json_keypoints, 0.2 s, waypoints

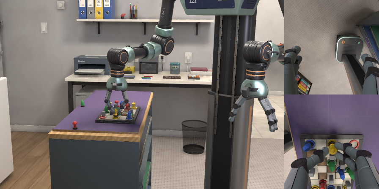R 342 -312 69, 2 -2 -100, 66 -75 3, 10, tips 0 -14 145, 12 14 147, -12 13 147. L 302 301 128, 0 0 -100, 0 -100 0, 126, tips 0 75 145, 12 -74 147, -12 -74 147. Base. Camera 1390 787 464, -73 -66 -21, -67 74 1
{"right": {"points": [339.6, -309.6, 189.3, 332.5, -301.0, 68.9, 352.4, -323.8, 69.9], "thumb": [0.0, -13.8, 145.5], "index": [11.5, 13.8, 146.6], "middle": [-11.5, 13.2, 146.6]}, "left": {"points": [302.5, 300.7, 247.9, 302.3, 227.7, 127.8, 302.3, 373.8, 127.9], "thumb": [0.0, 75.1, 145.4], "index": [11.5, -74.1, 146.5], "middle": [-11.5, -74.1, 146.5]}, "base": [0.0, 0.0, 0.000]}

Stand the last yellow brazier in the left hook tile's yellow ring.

{"right": {"points": [339.3, -310.8, 185.6, 335.7, -306.0, 65.3, 348.8, -321.0, 66.0], "thumb": [0.0, -8.8, 143.8], "index": [11.5, 8.9, 144.9], "middle": [-11.5, 9.5, 145.0]}, "left": {"points": [302.5, 300.3, 247.9, 302.3, 227.4, 127.8, 302.2, 373.5, 128.0]}, "base": [-0.1, -0.1, 0.000]}
